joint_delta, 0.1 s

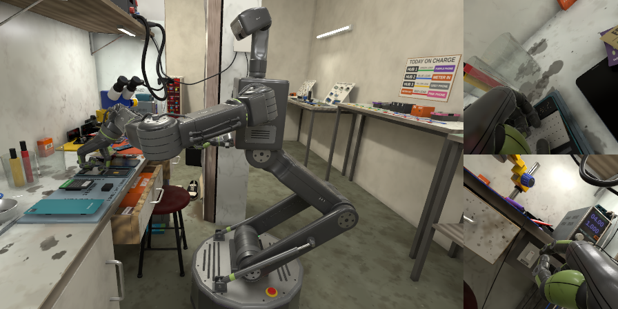R joints -64 40 27 109 23 27 23, 283 -447 636, 71 5 -70, 70 5 71, 0, tips 33 78 95, 29 110 121, 6 40 64, -10 38 59, -22 38 54. L joints 75 38 -81 98 45 -75 64, 567 152 732, 0 2 -100, -100 -3 0, 6, tips 18 -32 106, 18 -63 107, 7 -44 74, -10 -40 66, -21 -39 59. Torso joints 227. Base. Camera 168 978 1071, -7 -95 -30, -100 6 5

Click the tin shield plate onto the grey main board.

Rt500499500i500500500m500500501r500500500l500500500 L493505504502501508506501t500501500i500499500m500500500r500500500l500500500
